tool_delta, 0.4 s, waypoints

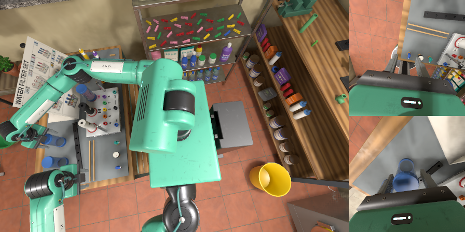R -688 838 145, 0 100 0, 34 0 94, 75. L -389 706 -46, 0 100 0, -21 0 98, 50. Base. Camera 1836, -1 95 31, 100 1 0

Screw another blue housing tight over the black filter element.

R499500502500500500472 L500500500500499500500 B500500501
